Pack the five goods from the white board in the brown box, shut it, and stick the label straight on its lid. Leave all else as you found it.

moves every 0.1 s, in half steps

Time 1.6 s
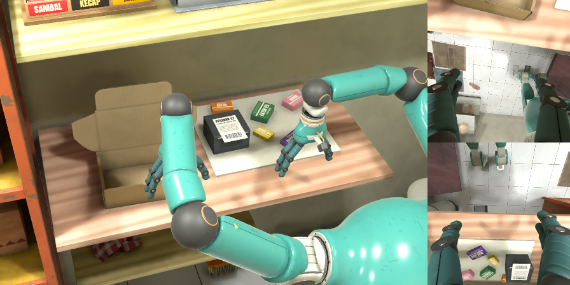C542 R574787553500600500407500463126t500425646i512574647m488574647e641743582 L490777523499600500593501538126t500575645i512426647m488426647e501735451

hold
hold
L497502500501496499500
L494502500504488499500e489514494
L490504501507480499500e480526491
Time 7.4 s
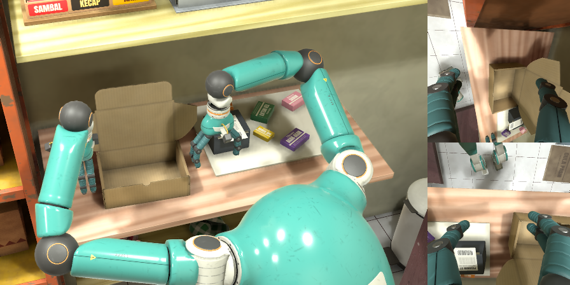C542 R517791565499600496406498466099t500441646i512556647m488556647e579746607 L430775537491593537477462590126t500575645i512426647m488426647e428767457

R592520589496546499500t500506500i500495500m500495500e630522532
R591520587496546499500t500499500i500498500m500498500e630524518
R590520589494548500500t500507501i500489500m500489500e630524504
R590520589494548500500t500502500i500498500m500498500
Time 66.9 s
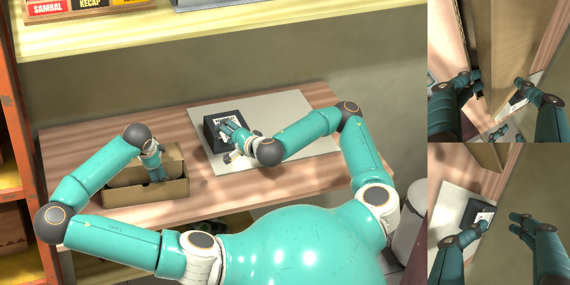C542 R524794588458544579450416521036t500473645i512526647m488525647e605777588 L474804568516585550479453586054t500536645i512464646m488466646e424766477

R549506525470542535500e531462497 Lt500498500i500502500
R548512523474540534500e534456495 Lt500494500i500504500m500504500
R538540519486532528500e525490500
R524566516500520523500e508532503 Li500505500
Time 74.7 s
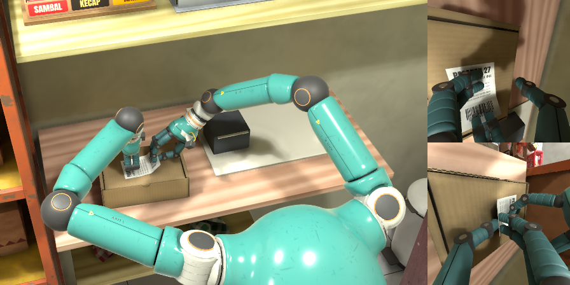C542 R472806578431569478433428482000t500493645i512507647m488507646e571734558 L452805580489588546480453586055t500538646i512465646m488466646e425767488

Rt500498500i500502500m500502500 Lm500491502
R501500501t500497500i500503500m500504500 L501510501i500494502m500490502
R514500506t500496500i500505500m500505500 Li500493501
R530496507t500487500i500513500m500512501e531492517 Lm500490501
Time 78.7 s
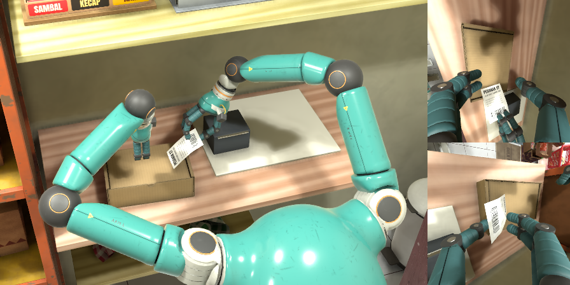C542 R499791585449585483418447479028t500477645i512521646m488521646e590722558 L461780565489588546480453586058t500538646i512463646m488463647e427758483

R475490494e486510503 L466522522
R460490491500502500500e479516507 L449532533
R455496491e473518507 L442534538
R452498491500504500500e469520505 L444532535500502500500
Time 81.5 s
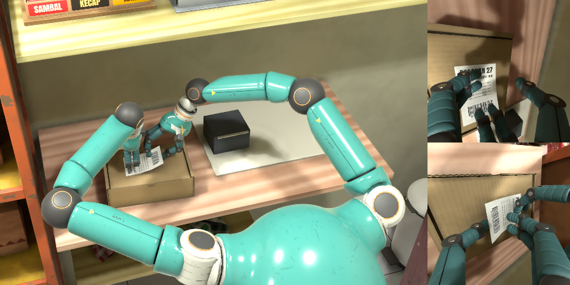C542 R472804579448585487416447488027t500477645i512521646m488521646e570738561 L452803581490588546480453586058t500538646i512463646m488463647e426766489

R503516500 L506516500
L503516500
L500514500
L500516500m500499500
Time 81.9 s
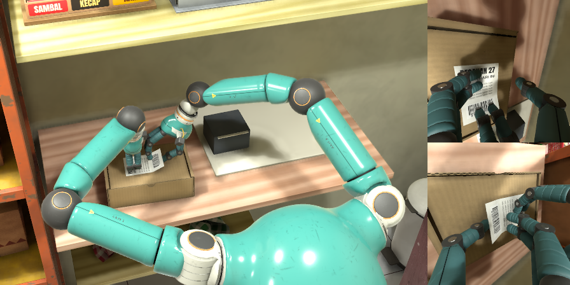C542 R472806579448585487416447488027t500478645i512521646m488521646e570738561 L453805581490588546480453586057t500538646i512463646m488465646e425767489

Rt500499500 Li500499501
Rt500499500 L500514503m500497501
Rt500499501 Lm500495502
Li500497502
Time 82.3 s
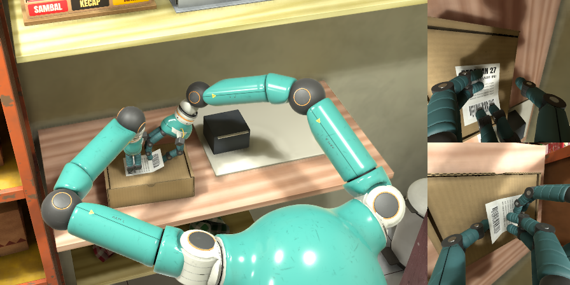C542 R472806579448585487416447488027t500477646i512521646m488521646e570738561 L453805580490589545480454586055t500538646i512465646m488466646e425767489

R500500500499500499500 Li500496502m500494502
R499498501500500492500 Lm500493502
R497498503503500486500 L499514504i500495501
R497496503506502480500 Lm500492501
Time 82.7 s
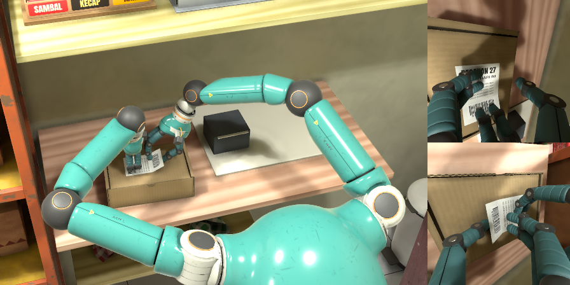C542 R472806579453588487413452488027t500477646i512521646m488521646e567739559 L453805580490589545480454586056t500538646i512465646m488466646e425767489

R500496503504502479500t500499499 Li500495501
R501496504504500482500t500499499 Li500494501m500491501
R503500503503500486500t500500499 Lm500491501
R506502503e494506500 Lm500490501
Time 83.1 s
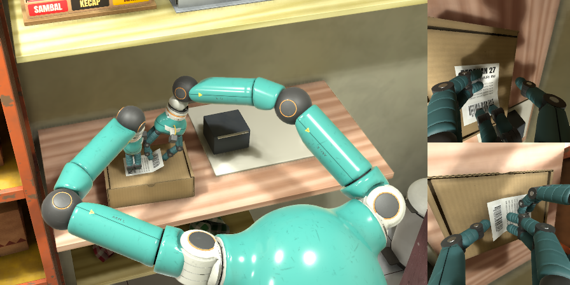C542 R473805579466593491407465487028t500477645i512521646m488521646e560741555 L453805581490589545480453586056t500538646i512464646m488465646e425767489

R506500503500500497500e507504510
R504500504 Li500494501m500490501
Lm500489501
Li500494502
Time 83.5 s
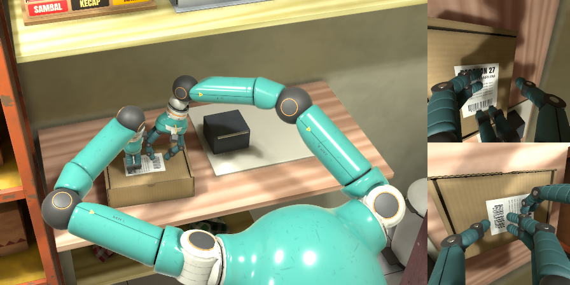C542 R474805579467594491407466487028t500477645i512521646m488521646e561742556 L453805581490588546480453586057t500538646i512464647m488464646e425767489

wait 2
Lm500489501
R497500503 Li500493501m500488501
hold
R497502503
Lm500488501
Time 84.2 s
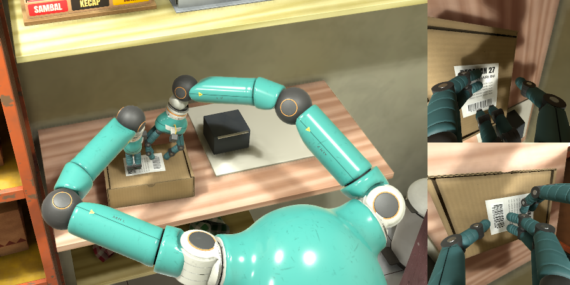C542 R474805580467594491407466487028t500477645i512521646m488521646e561742556 L453805581490588546480453586057t500538646i512463647m488464646e425767489

hold
Li500493501m500487501
R511494503
R531482509 L499516504
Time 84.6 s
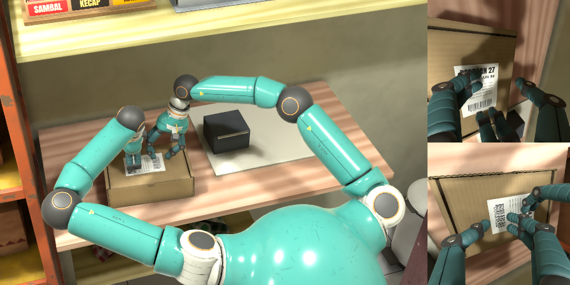C542 R476804580467594491407466487028t500477645i512521646m488521646e562741556 L453805581490588546480453586058t500538646i512463647m488463646e425767489

R555468516500500506500 L500508506
R576460521498500510500 L504492504
R589454522497500511500e613454535 L520488506
R593454521496500513500 L540494509i500501500
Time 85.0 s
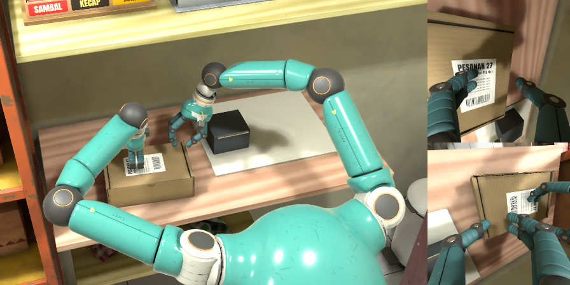C542 R493795584460591490410459487028t500477645i512521646m488521646e581730562 L456803582490589545480454586066t500538646i512457648m488452647e426767491

R582460518496500513500e606482528 L542506509i500505499m500506500e507496524
R561468513497500508500e579492521 L524518504m500510499
R537482509499500504500 L506522500i500504499m500510499
R513494504 L499516501m500506500
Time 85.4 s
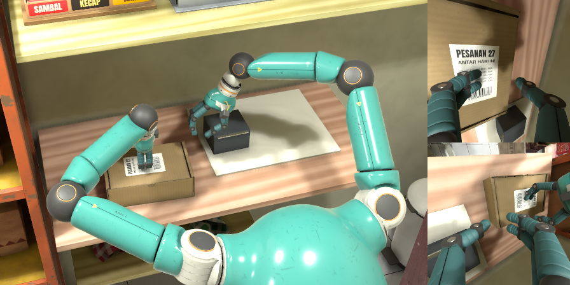C542 R504789587454588489413453488028t500477645i512521646m488521646e599727566 L461805583490588546480453586058t500538646i512463646m488463646e427766494

Lm500503500
hold
L499502504i500499501
L501486504
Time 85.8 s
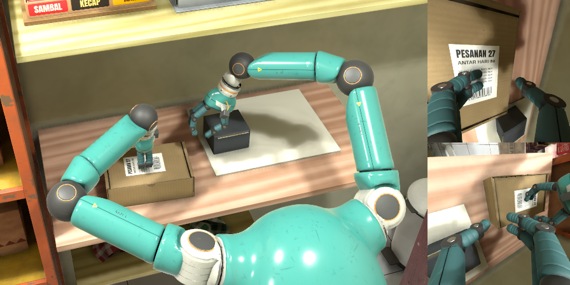C542 R504789587454588488413453488028t500477645i512521646m488521646e599727566 L461805583490589545480454586057t500538646i512463646m488465646e427766495

L521482507i500498502m500499501
L549492510i500500501m500498501
L552508510i500501500
L528520506i500501499m500499500
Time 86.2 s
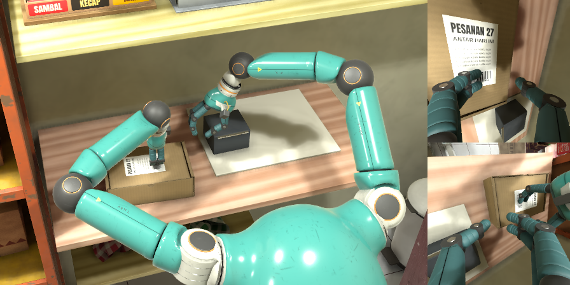C542 R504789587454588488413453488028t500477645i512521646m488521646e599727566 L470804585490588546480453586058t500538646i512463647m488463647e430766501

L507520501
Li500499500
hold
Li500497501m500497501
L499498501i500496501m500496501
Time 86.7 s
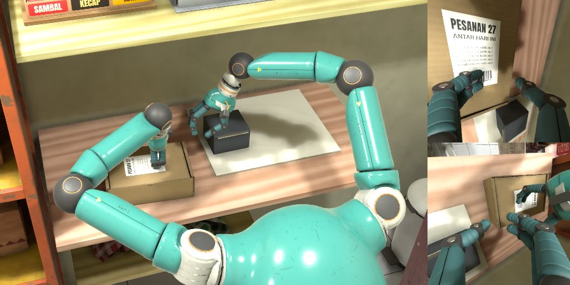C542 R504789587454588488413453488028t500477645i512521646m488521646e599727566 L470805585490588546480453586056t500538646i512465646m488465646e430767501

L497476500
L492450486
L483432460i500500499m500500499
L475426438i500501500m500501500
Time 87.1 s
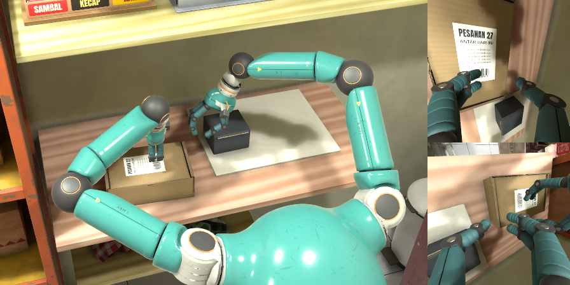C542 R504789587454588488413453488028t500477645i512521646m488521646e599727566 L468796581490588546480453586059t500538646i512462647m488462647e429763498

L471426428i500501500m500501500
L474436433
L481450449
L486470469
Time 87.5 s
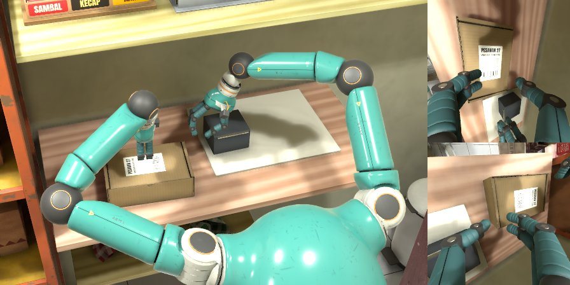C542 R504789587454588488413453488028t500477645i512521646m488521646e599727566 L463782567490588546480453586058t500538646i512463647m488463647e427759485

L493488487
hold
hold
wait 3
R501498499
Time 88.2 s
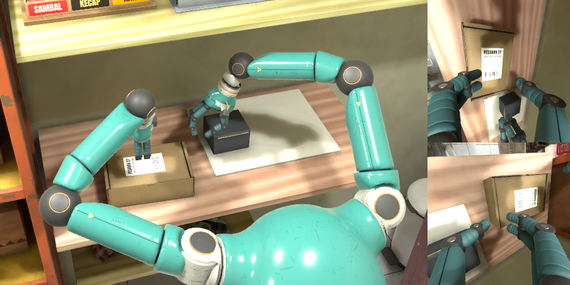C542 R504789587454588488413453488028t500477645i512521646m488521646e599727566 L462780565490588546480453586058t500538646i512463647m488463647e427758484

hold
hold
hold
hold
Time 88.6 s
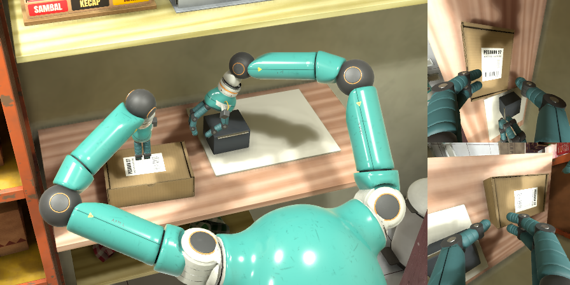C542 R504789587454588488413453488028t500477645i512521646m488521646e599727566 L462780565490588546480453586058t500538646i512463647m488463647e427758484

hold
hold
hold
hold
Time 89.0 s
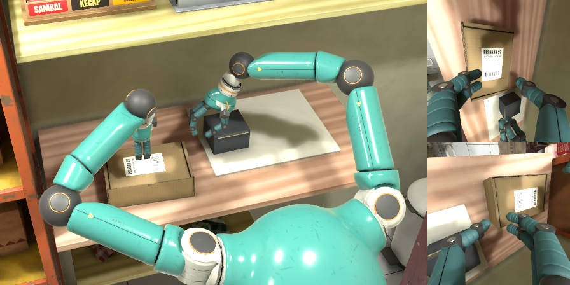C542 R504789587454588488413453488028t500477645i512521646m488521646e599727566 L462780565490588546480453586058t500538646i512463647m488463647e427758484

done
